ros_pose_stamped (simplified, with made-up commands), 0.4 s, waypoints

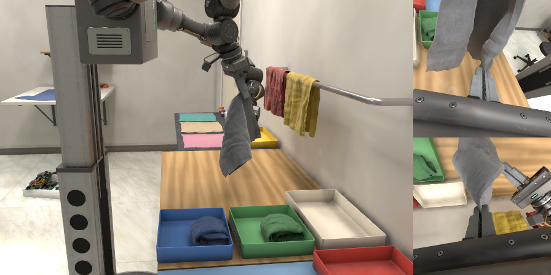R 438 -47 362, 37 12 -92, -29 96 1, 3. L 425 32 217, -35 -76 -55, -93 35 11, 3. Base. Camera 300 -1165 537, 1 96 -28, 100 -1 1
right_pose: {position: {x: 0.4379, y: -0.0467, z: 0.3619}, orientation: {x: -0.143, y: 0.970, z: 0.034, w: 0.196}}
right_gripper: {position: 0.0027}
left_pose: {position: {x: 0.4247, y: 0.0317, z: 0.2166}, orientation: {x: 0.522, y: -0.709, z: 0.228, w: 0.415}}
left_gripper: {position: 0.0026}
base: {forward: 0.0000, left: 0.0000, turn_left: 0.000}

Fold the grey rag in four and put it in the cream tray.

right_pose: {position: {x: 0.4364, y: -0.0541, z: 0.3546}, orientation: {x: 0.006, y: 0.982, z: 0.004, w: 0.188}}
right_gripper: {position: 0.0000}
left_pose: {position: {x: 0.4319, y: 0.0380, z: 0.2227}, orientation: {x: 0.506, y: -0.749, z: 0.236, w: 0.357}}
left_gripper: {position: 0.0000}
